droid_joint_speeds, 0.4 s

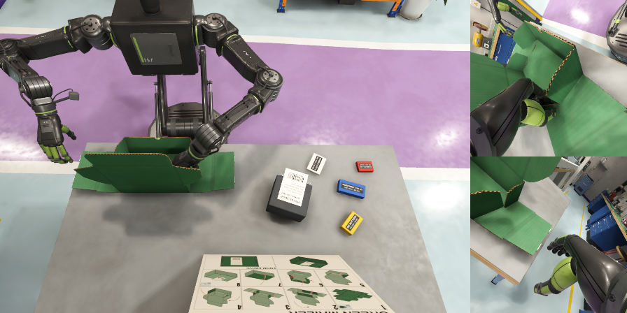R joints 67 78 -58 125 66 -72 44, 442 -309 844, 2 1 -100, 100 7 2, 81, tips 15 -1 124, 21 95 126, 4 95 125, -13 96 122, -28 96 106. L joints 86 37 -81 83 101 -66 -63, 558 114 820, 34 8 -94, 15 98 14, 0, tips 16 -37 124, 23 -50 125, 4 -49 123, -12 -48 121, -27 -48 108. Torso joints 250. Base. Camera 922 244 1657, -46 3 -89, 5 100 2

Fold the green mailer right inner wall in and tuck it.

[-0.09, -0.21, -0.06, 0.27, -0.49, -0.23, 0.64, 0.16, 0.000, 0.000, 0.000, 0.000, 0.000, 0.000, 0.000, 0.000, 0.000, 0.000, 0.000, 0.000, 0.000, 0.000, 0.000, 0.00, 0.00, 0.00, 0.00, 0.00, 0.00, 0.00, 1.00, 0.000, 0.000, 0.000, 0.000, 0.000, 0.000, 0.000, 0.000, 0.000, 0.000, 0.000, 0.000, 0.000, 0.000, 0.000, 0.000, 0.000, 0.000, 0.000]
